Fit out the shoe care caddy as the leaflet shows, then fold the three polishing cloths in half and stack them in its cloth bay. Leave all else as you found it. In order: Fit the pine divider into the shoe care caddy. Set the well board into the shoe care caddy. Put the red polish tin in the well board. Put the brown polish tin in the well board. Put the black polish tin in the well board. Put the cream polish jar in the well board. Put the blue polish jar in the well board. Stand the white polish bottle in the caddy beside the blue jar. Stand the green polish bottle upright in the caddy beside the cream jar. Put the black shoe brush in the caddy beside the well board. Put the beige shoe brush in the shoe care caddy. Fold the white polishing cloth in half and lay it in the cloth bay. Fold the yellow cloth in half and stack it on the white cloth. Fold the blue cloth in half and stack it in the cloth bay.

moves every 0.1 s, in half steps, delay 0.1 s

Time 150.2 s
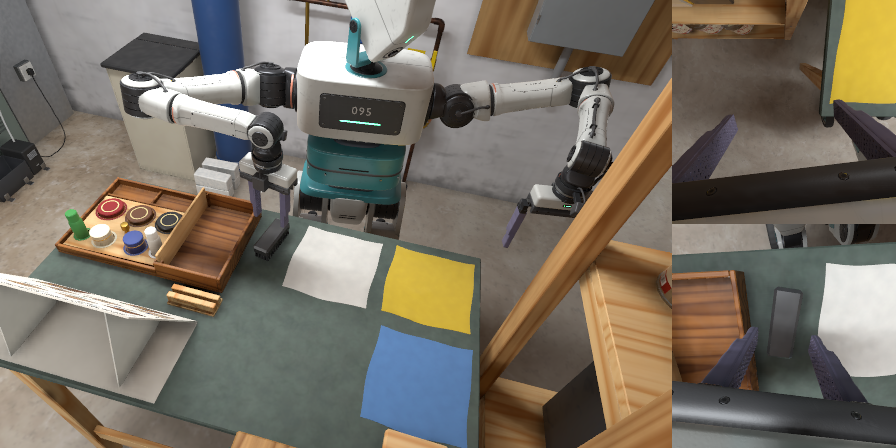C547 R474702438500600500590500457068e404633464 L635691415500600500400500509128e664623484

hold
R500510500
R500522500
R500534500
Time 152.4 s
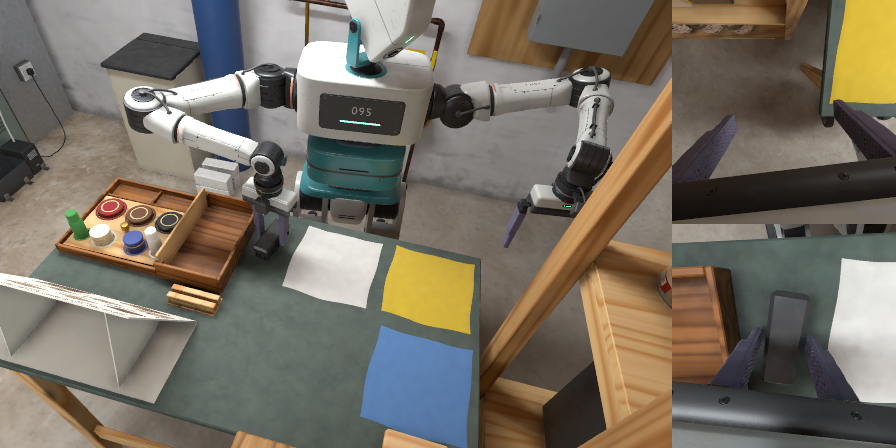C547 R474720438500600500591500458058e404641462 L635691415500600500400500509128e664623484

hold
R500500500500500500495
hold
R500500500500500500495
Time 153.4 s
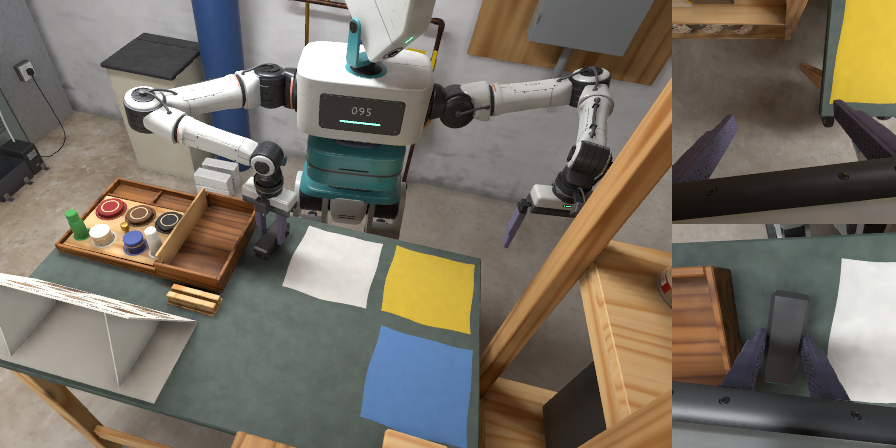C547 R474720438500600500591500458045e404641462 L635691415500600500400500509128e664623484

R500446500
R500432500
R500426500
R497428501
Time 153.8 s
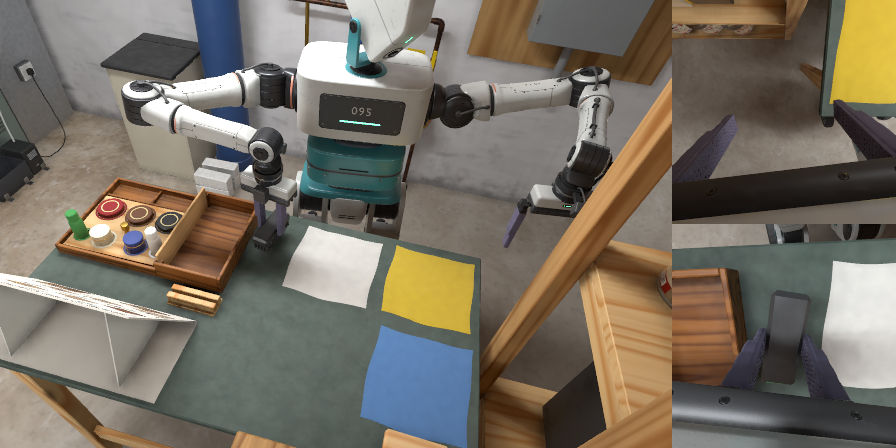C547 R474709438500600500591500458045e403637463 L635691415500600500400500509128e664623484

R487432506
R478436509500502500500e487474531
R470454513500512500500
R465474515502524501500
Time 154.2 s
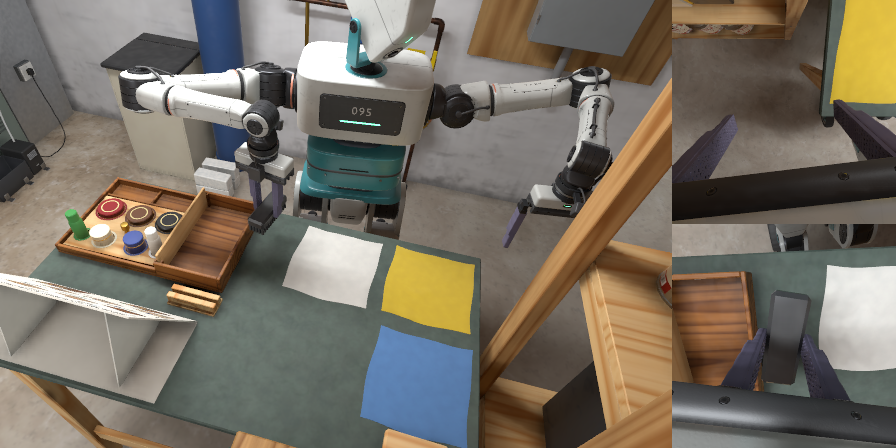C547 R471693439500600500591500458045e402631468 L635691415500600500400500509128e664623484

R459488519502530501500
R452492521500534500500
R444496525500534500500
R442500526499534502500
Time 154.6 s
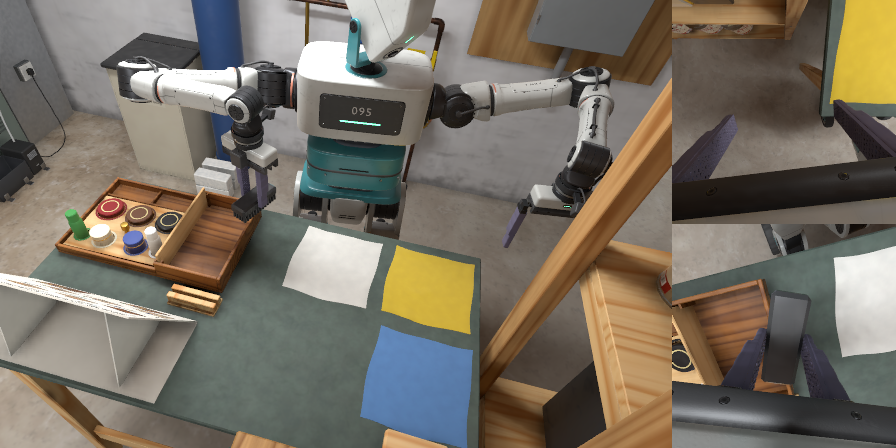C547 R462689443500600500579500439045e397633479 L635691415500600500400500509128e664623484

R439500527501534503500
R439500527502534501500
R439500527500534500500
R437500529499534502500
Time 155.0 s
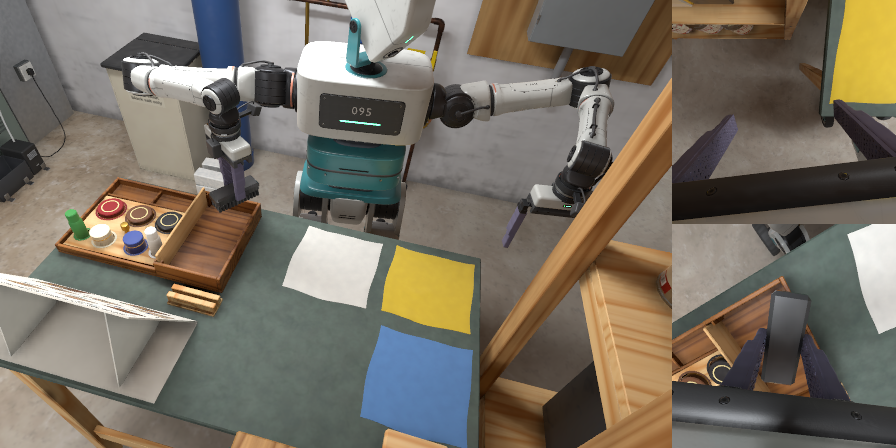C547 R449689449501600500560500420045e392639496 L635691415500600500400500509128e664623484

R437500529501536503500
R439500527502536501500
R439500527500534500500
R439498527499534502500
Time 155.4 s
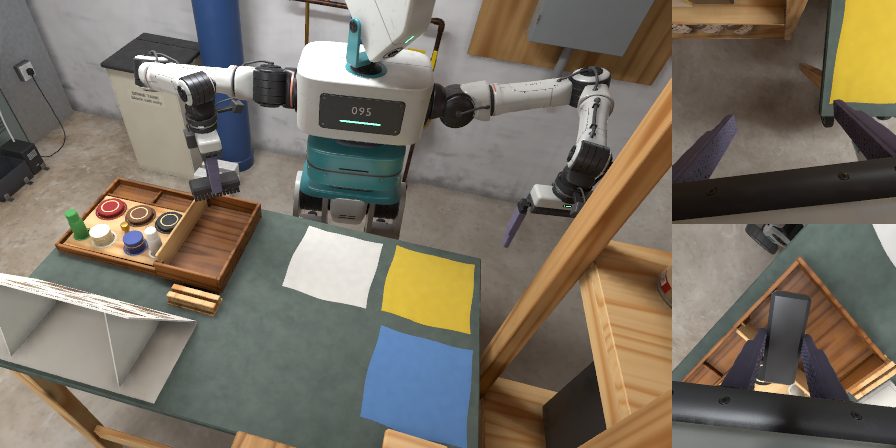C547 R435689456501600500537500407045e392646513 L635691415500600500400500509128e664623484

R439498527501534503500
R439500527502534501500
R437500527500534500500e519506555
R439500527499534502500e519498554
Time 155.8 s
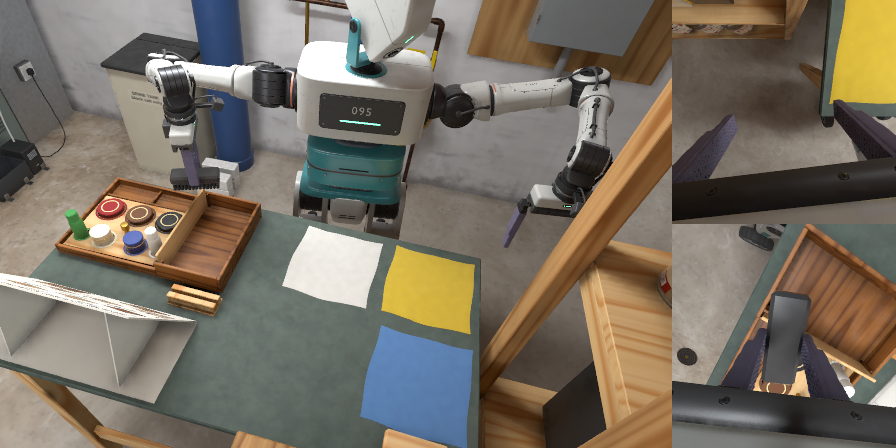C547 R422689462501600500511500401045e396650526 L635691415500600500400500509128e664623484

R447502524501534503500e516490544
R455506520502532501500e515486541
R460516518500526500500e518484540
R464528517499520502500e519482541
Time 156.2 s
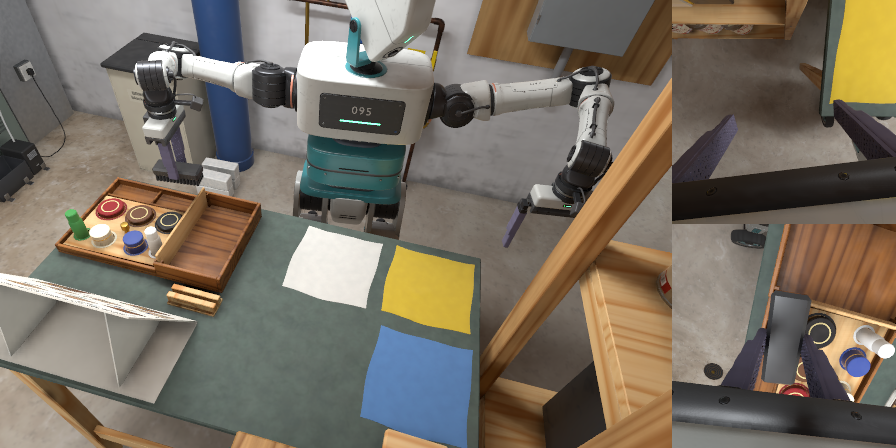C547 R410690467501600501485501401045e400649537 L635691415500600500400500509128e664623484

R473546511499510502500e518476532
R483560507
R493562502
R500554500
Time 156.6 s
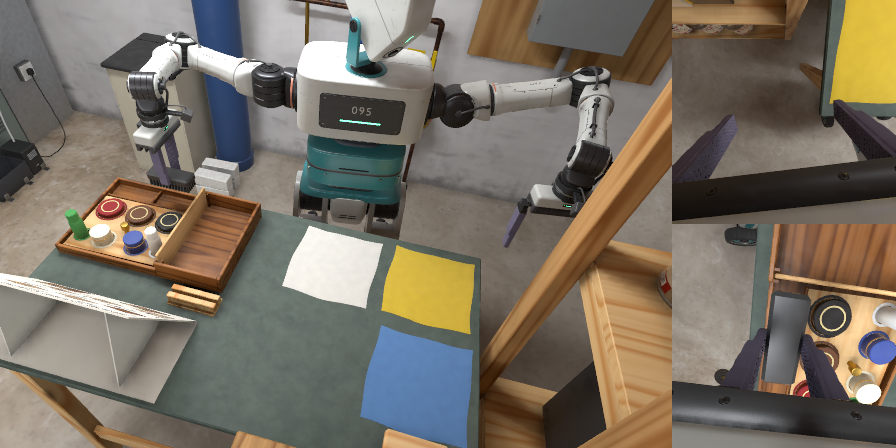C547 R403700470500600501476501403045e403644544 L635691415500600500400500509128e664623484

R502542501
R502528501
R500512500
hold
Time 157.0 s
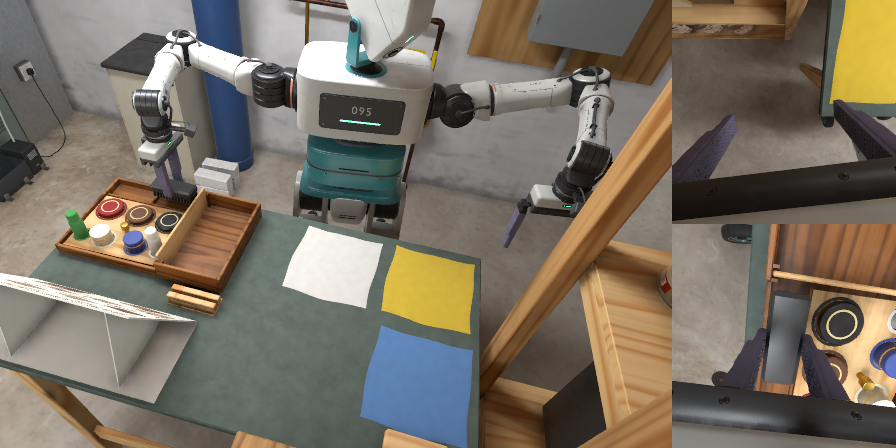C547 R403710470500600500476500403045e404644545 L635691415500600500400500509128e664623484

R500500500
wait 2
R503502499
R503506499
R503512499
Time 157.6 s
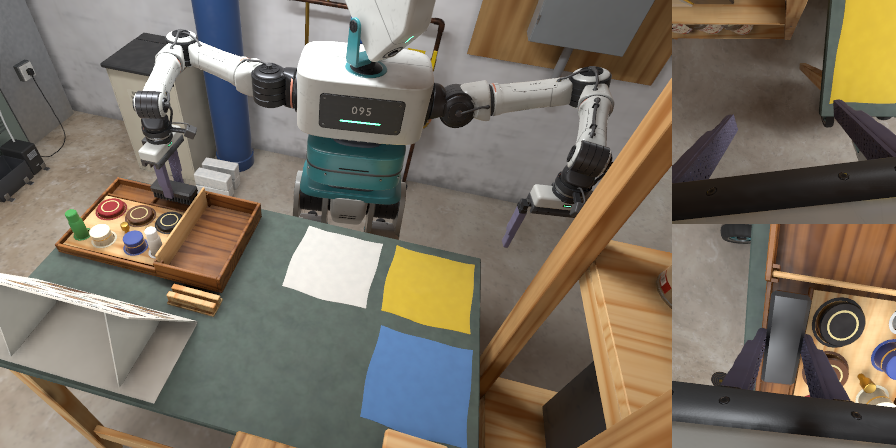C547 R404710470500600500476500403045e404644545 L635691415500600500400500509128e664623484

R500516500
R500516500e499504502
R500514500e500506500
R500516500e499504502
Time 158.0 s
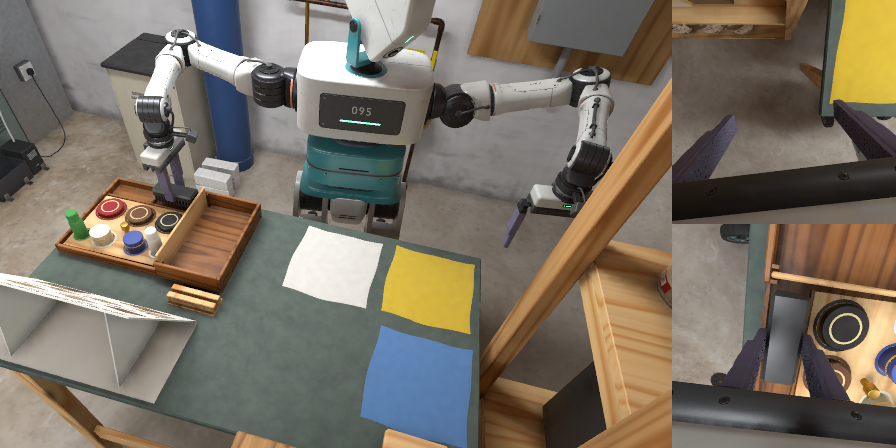C547 R404713470500600500476500403045e404644545 L635691415500600500400500509128e664623484

R500516500
R500514500
R500510500
R500508500
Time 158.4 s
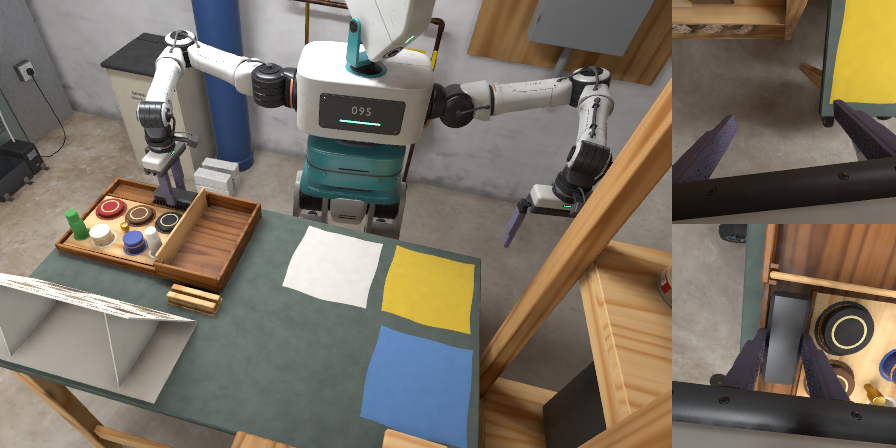C547 R404717470500600500476500403045e404644545 L635691415500600500400500509128e664623484

R500506500
hold
R500502500
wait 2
R500502500500500500513
R500500500
hold
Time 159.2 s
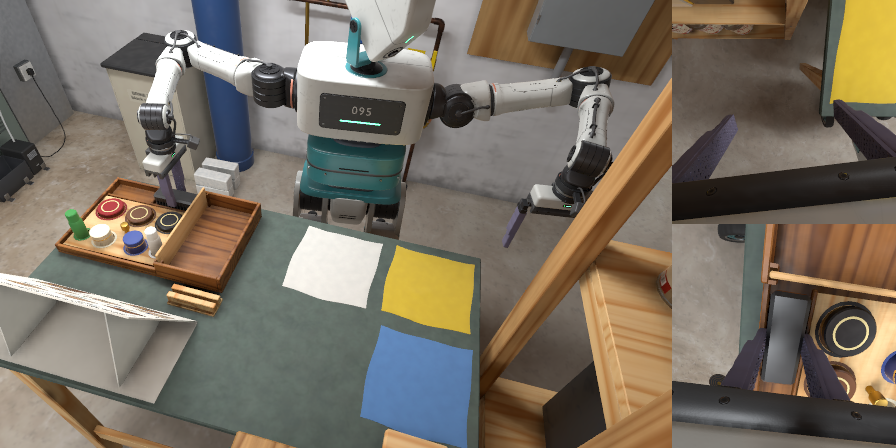C547 R404718470500600500476500403045e404644545 L635691415500600500400500509128e664623484

R500498500
R500484500
R500468500
R500450500
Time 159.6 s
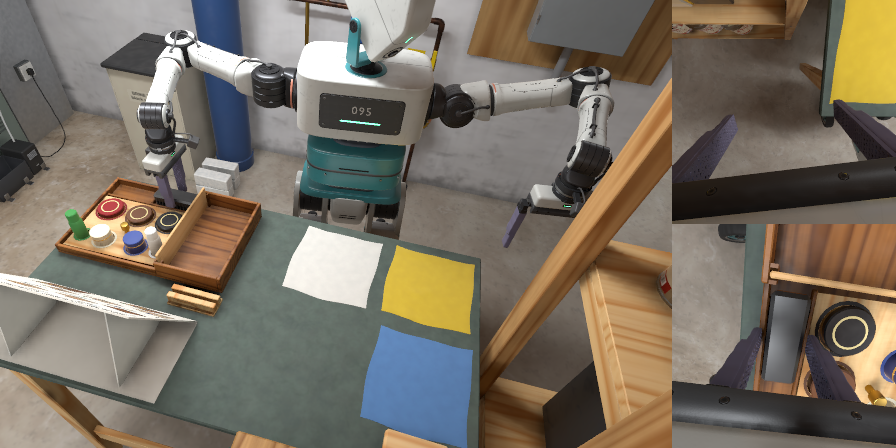C547 R404717470500600500476500403058e404644545 L635691415500600500400500509128e664623484

R500438500
R500434500e496508494
R500436500
R500442500e494492492 Le500500500
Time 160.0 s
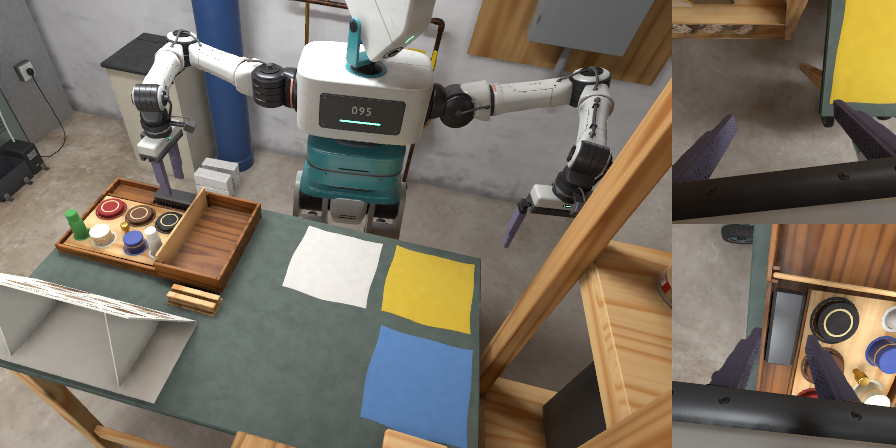C547 R404704470500600500476500403058e404644545 L635691415500600500400500509128e664623484

R502450501e496482492
R500462500e497480490
R500474500e499484497
R500488500
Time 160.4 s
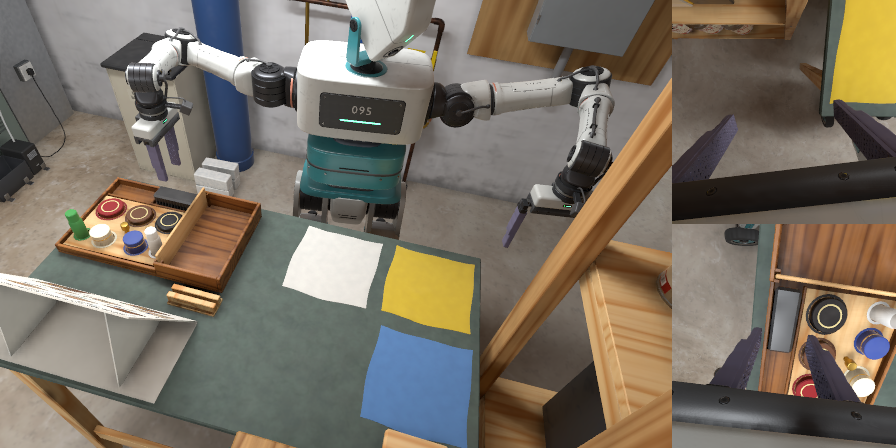C547 R404693470500600500476500403058e403642544 L635691415500600500400500509128e664623484

R500496500
hold
hold
hold
B500500504
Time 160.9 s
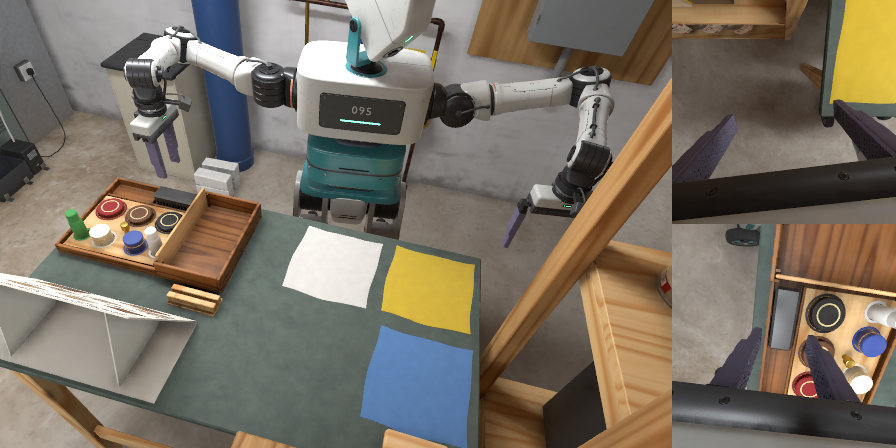C547 R404691470500600500476500403058e403641543 L635691415500600500400500509128e664623484

B500500512
B500500521
R501500498 L502500501 B500500529
B500500537
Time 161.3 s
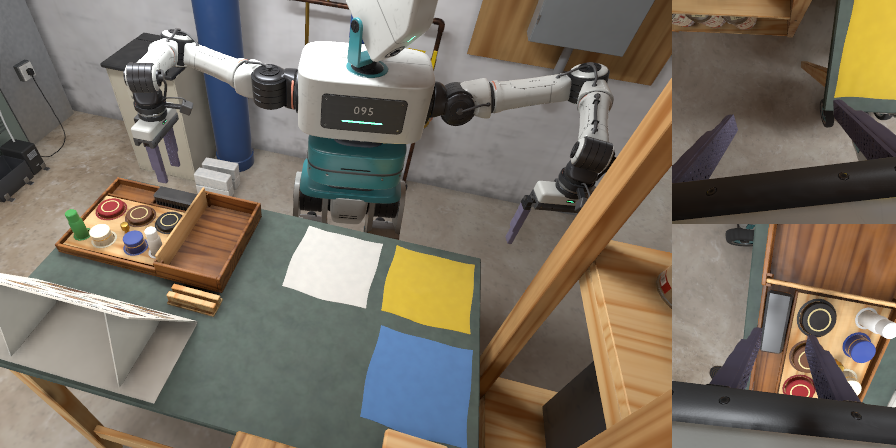C547 R406691464500600500481500402058e402641539 L639691420500600500400500505128e665623489

B500500545
B500500552
L501500503 B500500558
B500500563
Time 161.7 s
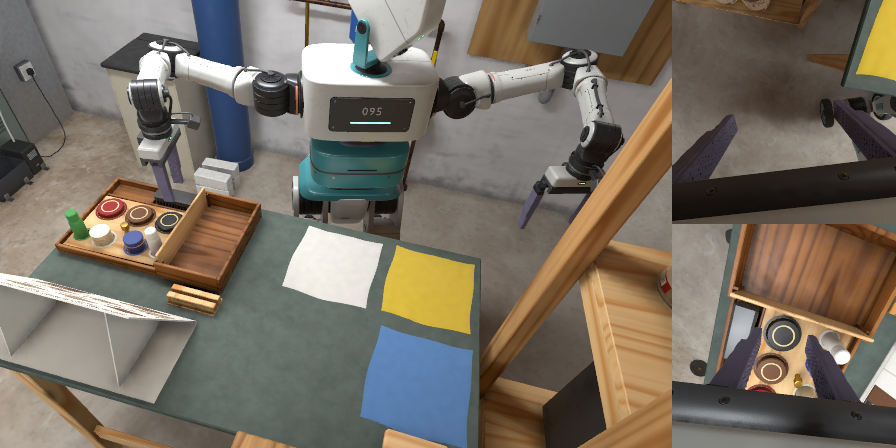C547 R414691446500600500495500400058e399641521 L652691437500600500401500490128e666623507

R501500498 B500500568
B500500572
B500500576
B500500578
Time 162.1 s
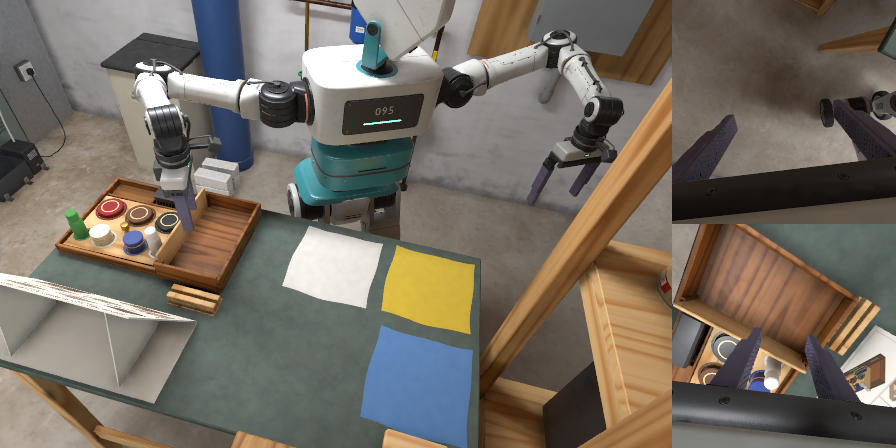C547 R430691422500600500517500401058e400641493 L665691464500600500405500469128e664623536

B500500580
B500500580
B500500580
B500500579
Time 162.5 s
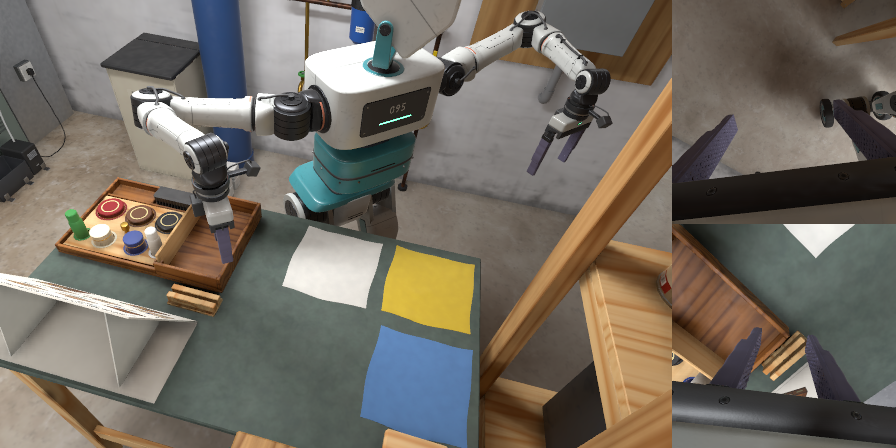C547 R452691403500600500538500407058e408641461 L671691495500600500414500449128e653623568

B500500577
B500500573
B500500569
B500500564
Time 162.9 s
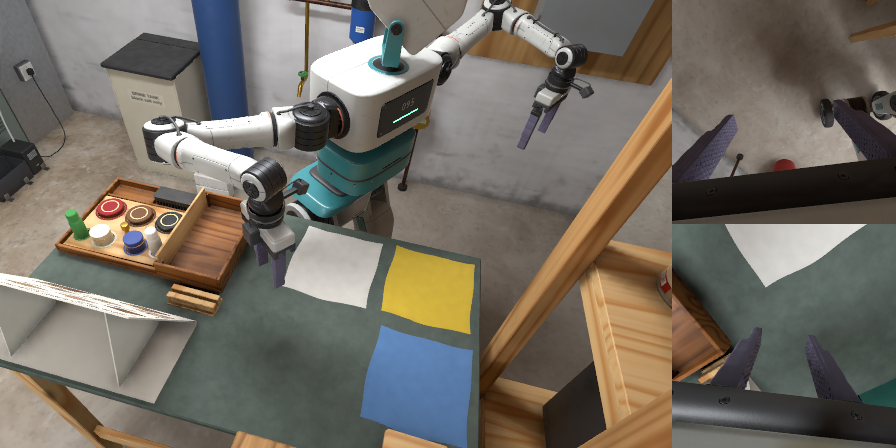C547 R483691386500600500561500421058e423641434 L670691532500600500430500428128e636623595

B500500559
B500500553
B500500546
B500500539
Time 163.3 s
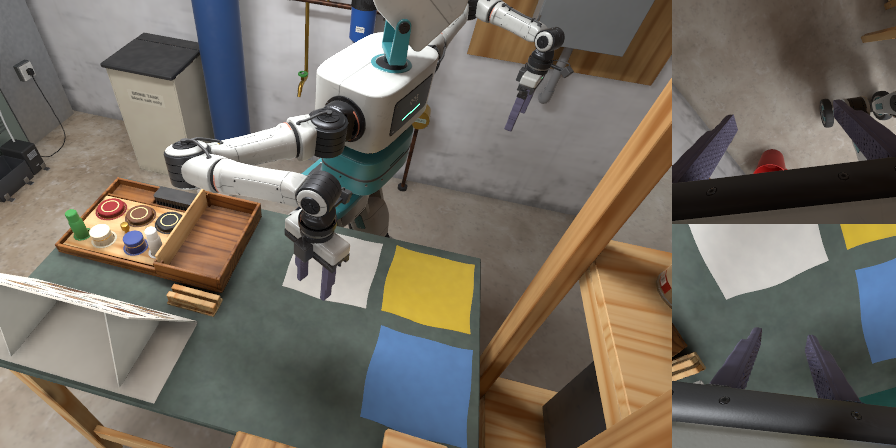C547 R505691379500600500574500432058e439641415 L664691556500600500444500417128e618623613

R497500501 L500500500 B500500531
L501500498 B500500523
B500500514
R498500499 L501500498 B500500506
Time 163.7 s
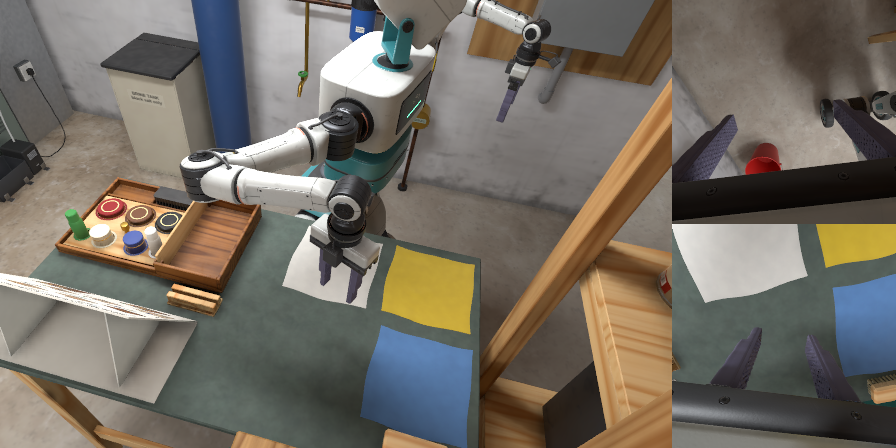C547 R517691378500600500579500439058e449641407 L660691568500600500452500412128e608623621

hold
hold
hold
hold
R508500484500508500504e510488489
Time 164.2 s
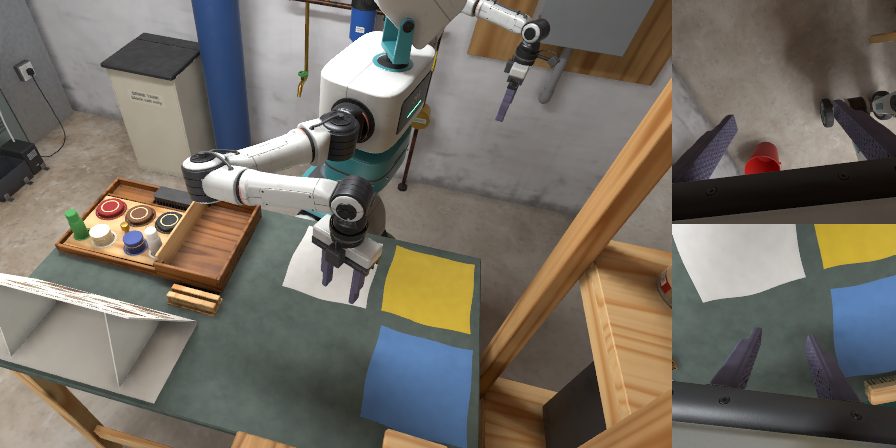C547 R517691378500600500580500440058e450641406 L660691568500600500452500412128e607623622

R518500468500516500500e518478479
R527500452500524500500
R531500441500530500500
R534500435500532500500
